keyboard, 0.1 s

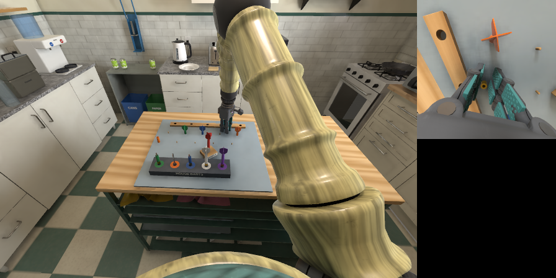R 100 601 781, 0 100 -1, -54 -1 -84, 20. Base. Head -23 41. Camera 635, 0 66 75, 100 0 0

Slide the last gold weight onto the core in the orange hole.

> a1 f2
